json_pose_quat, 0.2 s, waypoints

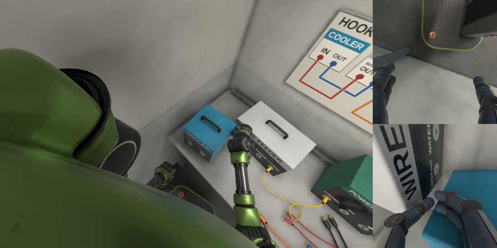R 577 -11 1039, 48 19 -86, -87 25 -43, 0, tips 0 -9 145, 12 8 147, -12 7 146. L 117 219 745, 1 0 -100, -100 0 -1, 126, tips 0 75 145, 12 -74 147, -12 -74 147. Base. Head 32 61. Camera 84 27 1829, 41 26 -87, 53 -85 0
{"right": {"position": [0.577, -0.011, 1.039], "rotation": [0.255, -0.608, 0.748, -0.078], "gripper": 0.000, "thumb": [0.000, -0.009, 0.145], "index": [0.012, 0.008, 0.147], "middle": [-0.012, 0.007, 0.146]}, "left": {"position": [0.117, 0.219, 0.745], "rotation": [0.005, -0.706, 0.708, -0.006], "gripper": 0.126, "thumb": [0.000, 0.075, 0.145], "index": [0.012, -0.074, 0.147], "middle": [-0.012, -0.074, 0.147]}, "base": [0.000, 0.000, 0.000], "head": [0.564, 1.065]}

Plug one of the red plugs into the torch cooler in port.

{"right": {"position": [0.588, 0.005, 1.049], "rotation": [0.273, -0.610, 0.740, -0.073], "gripper": 0.001, "thumb": [0.000, -0.010, 0.145], "middle": [-0.012, -0.010, 0.138]}, "left": {"position": [0.118, 0.220, 0.745], "rotation": [0.004, -0.706, 0.708, -0.009]}, "base": [0.000, 0.000, -0.001]}
